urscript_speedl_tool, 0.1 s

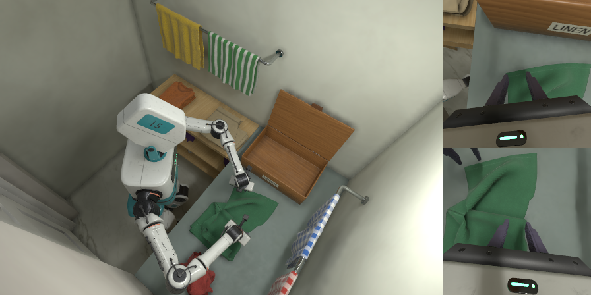R 176 1425 336, 27 93 27, 72 -1 -70, 46. L 180 1445 591, 9 97 25, 94 0 -34, 49. Base. Camera 2303, 4 86 51, 100 -5 0

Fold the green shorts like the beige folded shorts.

speedl(in_tool([-0.078, -0.022, 0.088, 0.00, 0.00, 0.00]), a=5) # right
rq_move(161) # right
speedl(in_tool([-0.014, 0.009, 0.076, 0.00, 0.00, 0.00]), a=5) # left
rq_move(158) # left
set_base([0.000, 0.000, 0.00])
